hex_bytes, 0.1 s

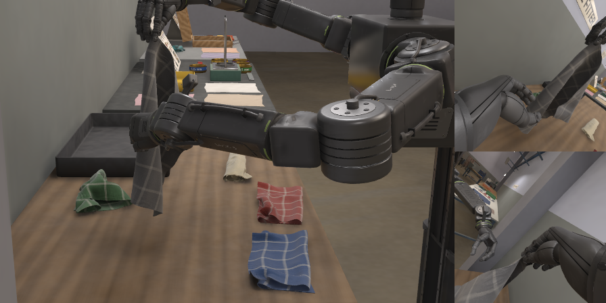R -146 130 1294, -22 87 -45, -38 -50 -78, 0, tips 12 38 105, 20 43 106, 4 40 106, -11 38 102, -23 40 92. L -122 291 1159, 23 42 88, 97 -1 -24, 23, tips 12 -22 104, 18 -57 105, 4 -57 105, -10 -58 102, -23 -59 92. Base. Camera 570, 0 27 96, 100 -1 0

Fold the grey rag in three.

800800800800800800FFF80080080080080080080080080080080080080080080081780586E82B8147BDB398018128008008008008007F28008007F28007FF7FC7F3800800800
